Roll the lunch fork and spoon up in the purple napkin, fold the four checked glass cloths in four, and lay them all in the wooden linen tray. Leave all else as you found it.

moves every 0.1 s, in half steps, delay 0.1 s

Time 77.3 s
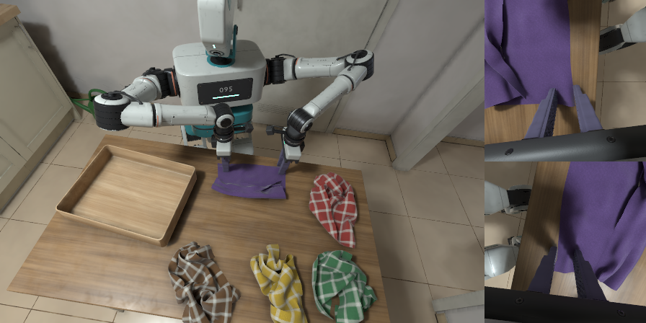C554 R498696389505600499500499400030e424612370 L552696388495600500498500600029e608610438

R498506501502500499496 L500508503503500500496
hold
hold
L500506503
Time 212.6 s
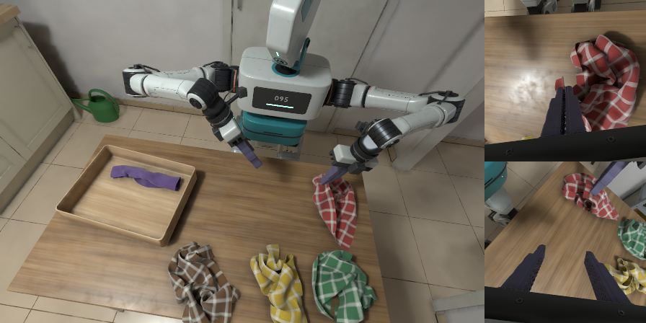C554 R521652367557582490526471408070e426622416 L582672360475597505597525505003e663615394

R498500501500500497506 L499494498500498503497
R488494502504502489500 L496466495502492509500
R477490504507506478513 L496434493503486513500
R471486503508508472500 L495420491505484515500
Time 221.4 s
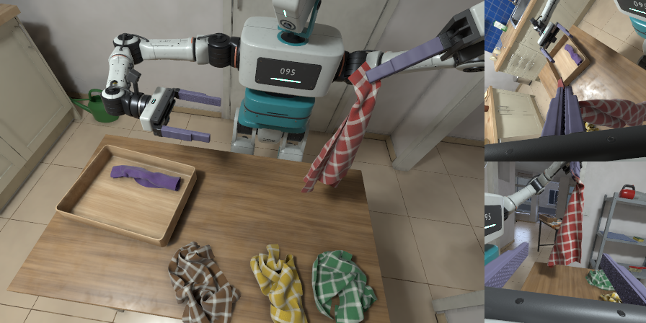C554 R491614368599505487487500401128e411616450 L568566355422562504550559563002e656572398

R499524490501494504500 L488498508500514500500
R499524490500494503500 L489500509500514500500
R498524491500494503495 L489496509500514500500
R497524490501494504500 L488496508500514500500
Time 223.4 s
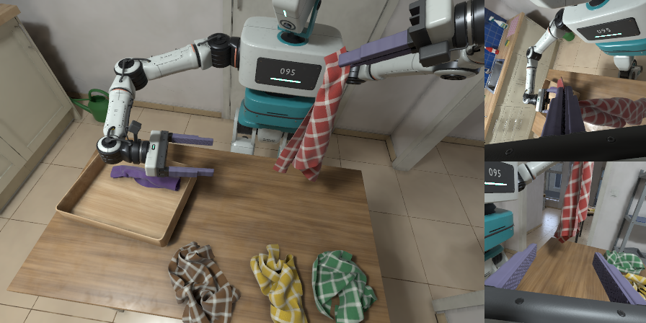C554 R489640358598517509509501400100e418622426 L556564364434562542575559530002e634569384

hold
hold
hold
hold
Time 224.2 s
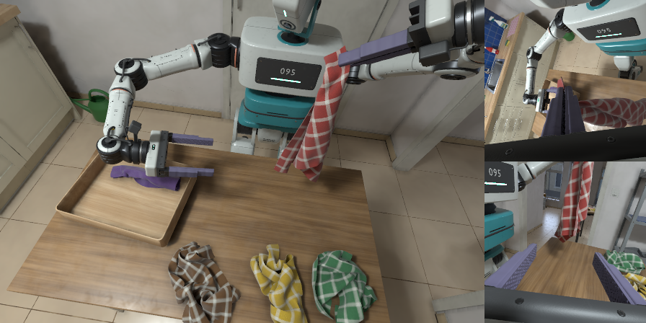C554 R489639358598517509509501400100e418622426 L556564364434562541575559530002e634569384

hold
hold
hold
hold
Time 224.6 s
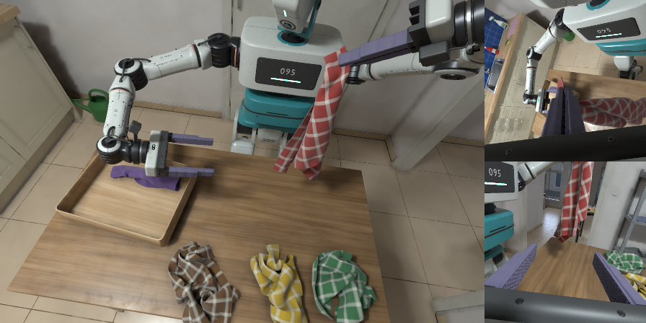C554 R489639358598517509509501400100e418622426 L556564364434562541575559530002e634569384

hold
hold
hold
hold
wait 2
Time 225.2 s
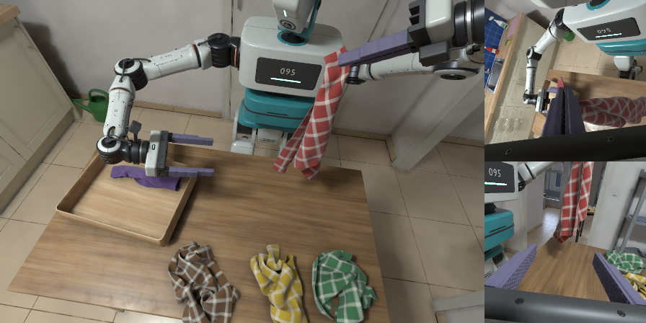C554 R489639358598517509509501400100e418622426 L556564364434562541575559530002e634569384

hold
hold
hold
hold
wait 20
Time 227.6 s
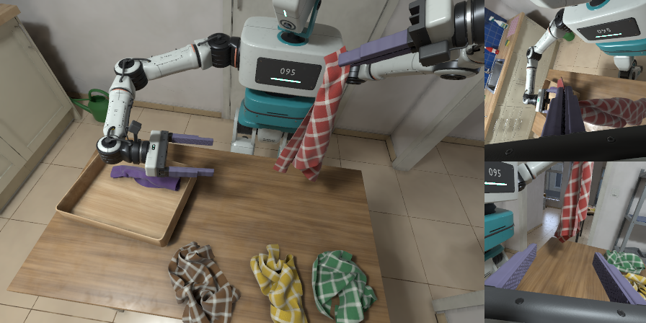C554 R489639358598517509509501400100e418622426 L556564364434562541575559530002e634569384

hold
hold
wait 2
R526508494498496501496
R551518488498494501491e514502473
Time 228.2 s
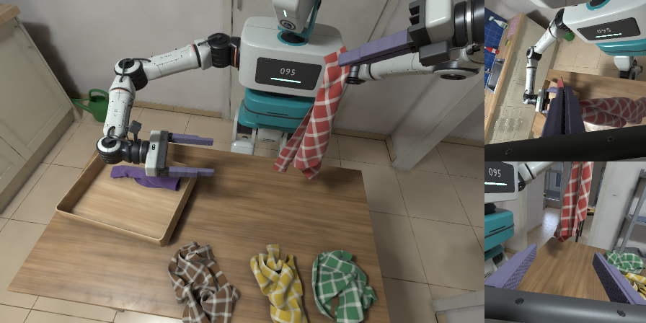C554 R490639357598517509509500400100e419622425 L556564364434562541575559530002e634569384

R561520488500494500500e517504464
R561518488500494500500e520508462
R559520489500494500500
R558520488500494500492
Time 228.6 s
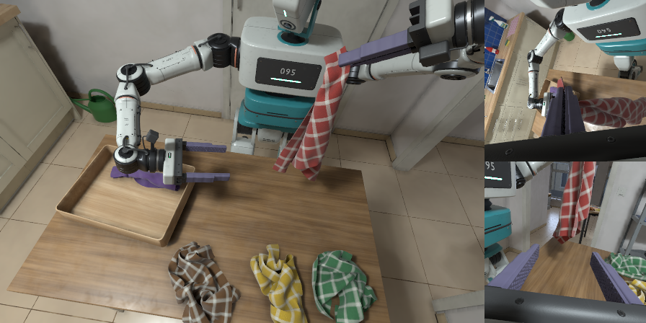C554 R503644355597517515515500401091e423624417 L556564364434562541575559530002e634569384

R558518488500494500500
R559518486500494500496
R559520486500494500500
R558520488500494500495
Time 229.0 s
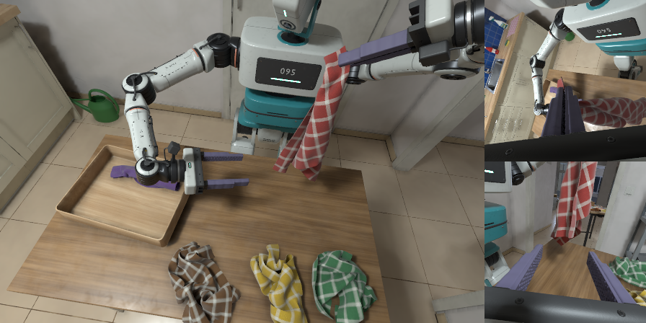C554 R516648352597517520520500402079e430627409 L556564364434562541575559530002e634569384

R558520488500494500500e534506463
R556520486500496500496
R558518485500496500500
R553518489500494500500
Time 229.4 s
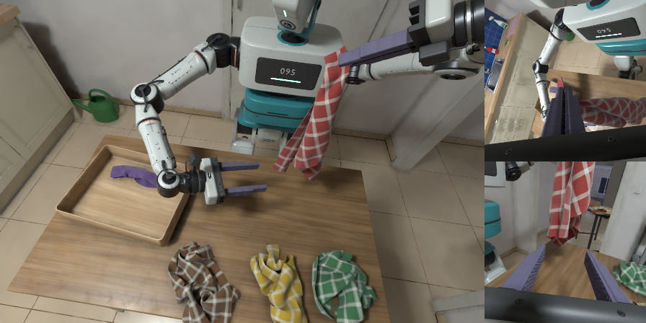C554 R529653349596517524524500403070e438630400 L556564364434562541575559530002e634569384

R533510493
R512504498
hold
hold
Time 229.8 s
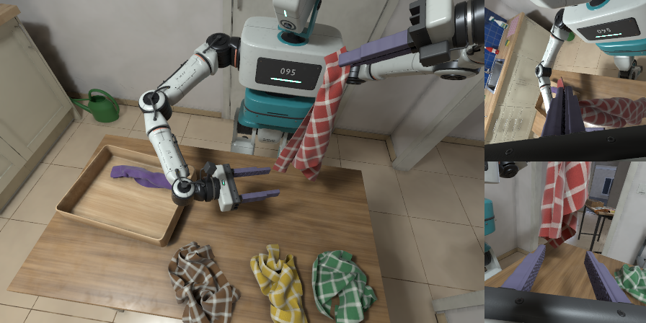C554 R535654348595517526527500404070e441631398 L556564364434562541575559530002e634569384

hold
hold
hold
R490498506500504500495
R479494513500510500492
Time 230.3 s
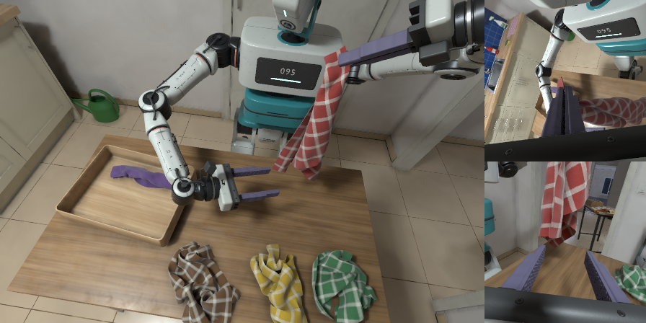C554 R535654348595517526526500404070e440631399 L556564364434562541575559530002e634569384

R473492515500512500500
R477490517500512500500
R483486514500514500493
R488480513500516497500
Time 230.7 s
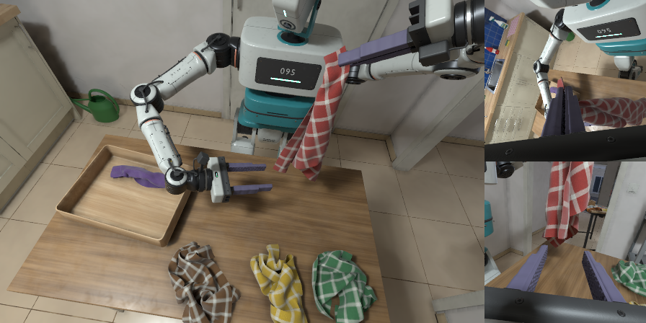C554 R530652351597517517517500401055e431629408 L556564364434562542575559530002e634569384

R490476513500518497495
R493476514500520497492
R495474515500520497495
R495476515502518496500
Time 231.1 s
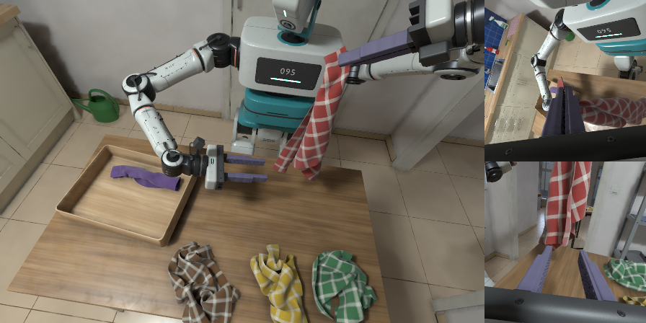C554 R528647354599515502502500400045e423627418 L556564364434562542575559530002e634569384

R497486508500510497500
R498496501
hold
hold
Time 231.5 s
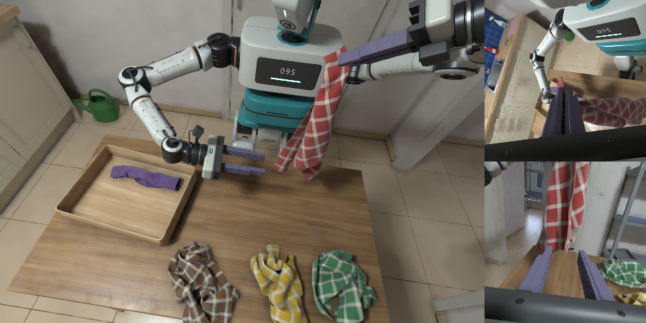C554 R527645356599514496496500400045e421627422 L556564364434562541575559530002e634569384

hold
R513500500500500500497e503494492
R523500499500500500496
R527500498
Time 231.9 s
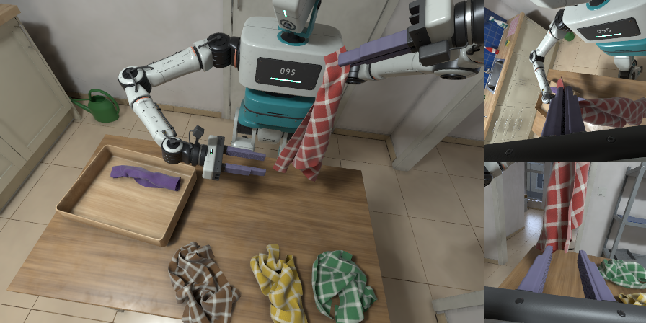C554 R529645356599514496496500400045e421626420 L556564364434562541575559530002e634569384

R526500496
R527500498500500500496
R526500499500502500495
R526500499
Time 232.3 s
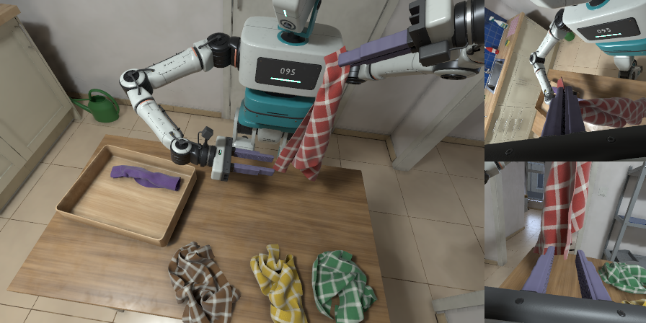C554 R535645355599514496496500400036e423627417 L556564364434562541575559530002e634569384

R524500498500500500500
R514500498
R504500499
hold
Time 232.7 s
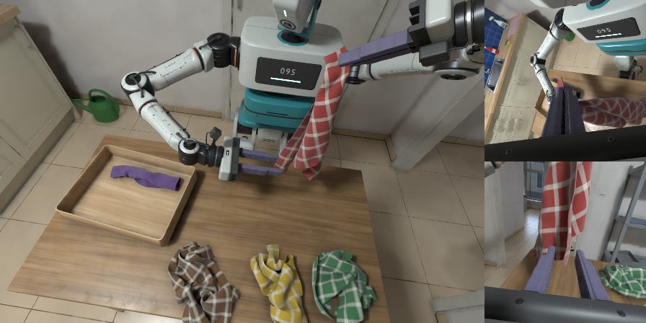C554 R539645355599514496496500400036e425627415 L556564364434562541575559530002e634569384

R500500500500500500492
hold
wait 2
R500500500500500500492
R500500500500500500492
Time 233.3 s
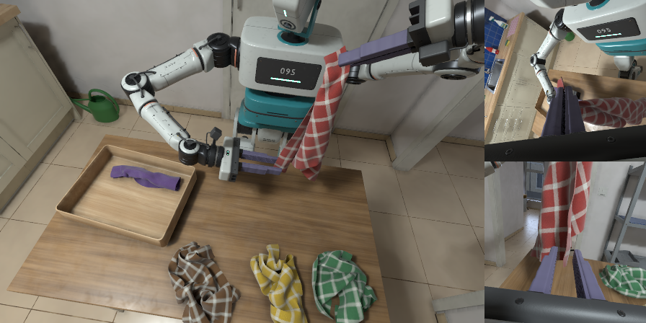C554 R539645355599514496495500400025e425627415 L556564364434562541575559530002e634569384

R500500500500500500492
R500500500500500500492
R500500500500500500493
R500500500500500500495
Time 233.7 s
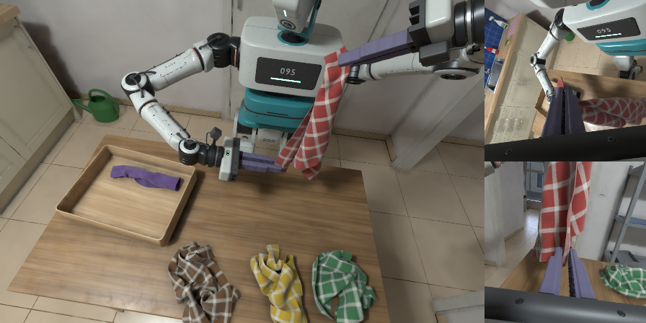C554 R539645355599514496495500400009e425627415 L556564364434562541575559530002e634569384

hold
R500500500500500500497
hold
hold
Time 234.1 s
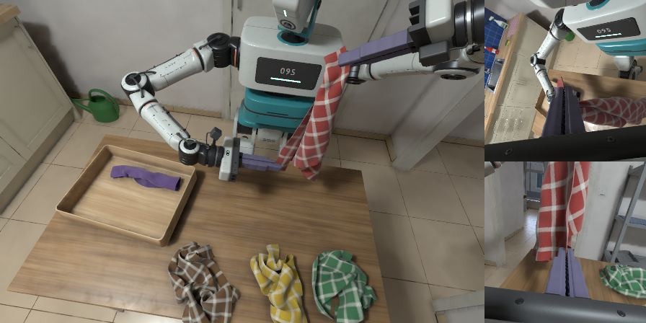C554 R539645355599514496495500400002e425627415 L556564364434562541575559530002e634569384

hold
hold
hold
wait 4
R489496499500500506500 L506502495502496499500
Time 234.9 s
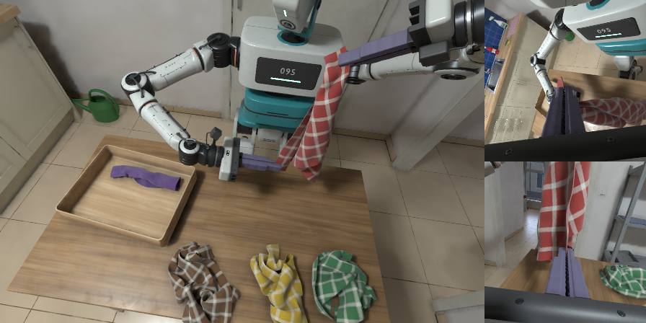C554 R539645355599514496495500400002e425627415 L556564364434562541575559530002e634569384

R475492498501502510500 L512504490505492496500
R468490496502502514500 L517506486507488496500e511498507
R465488496501500517500 L517508483509486495500
R464486494503500519500 L519510482509484495500
